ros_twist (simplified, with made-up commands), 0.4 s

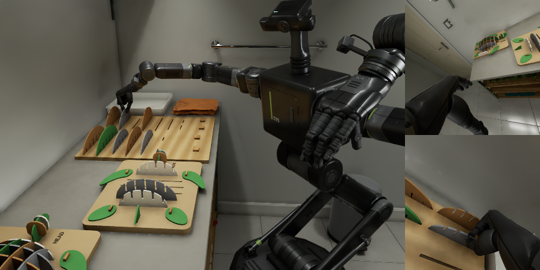R 513 -660 878, 8 -4 -100, 81 -57 9, 0, tips 15 35 125, 17 50 125, 7 43 72, -10 40 63, -22 39 57. L 377 471 1110, 0 0 -100, -100 0 0, 96, tips 15 12 123, 21 -106 124, 4 -106 125, -13 -107 122, -28 -104 102. Base. Camera 818 863 1362, -39 -84 -38, -90 43 -1

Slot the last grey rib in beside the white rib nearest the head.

right_twist: {linear: {x: 0.001, y: 0.001, z: 0.067}, angular: {x: 0.00, y: 0.00, z: 0.00}}
right_gripper: {position: 0.000}
right_thumb: {thumb_x: 0.000, thumb_y: 0.000, thumb_z: 0.000}
right_index: {index_x: 0.000, index_y: 0.000, index_z: 0.000}
right_middle: {middle_x: 0.000, middle_y: 0.000, middle_z: -0.006}
right_ring: {ring_x: 0.000, ring_y: 0.003, ring_z: -0.003}
right_little: {little_x: 0.002, little_y: 0.003, little_z: -0.004}
left_twist: {linear: {x: 0.001, y: -0.001, z: 0.000}, angular: {x: 0.00, y: 0.00, z: 0.00}}
left_gripper: {position: 0.096}
left_thumb: {thumb_x: 0.000, thumb_y: 0.000, thumb_z: 0.000}
left_index: {index_x: 0.000, index_y: 0.000, index_z: 0.000}
left_middle: {middle_x: 0.000, middle_y: 0.000, middle_z: 0.000}
left_ring: {ring_x: 0.000, ring_y: 0.000, ring_z: 0.000}
left_little: {little_x: 0.000, little_y: 0.000, little_z: 0.000}
cmd_vel: {linear: {x: 0.000, y: 0.000}, angular: {z: 0.000}}
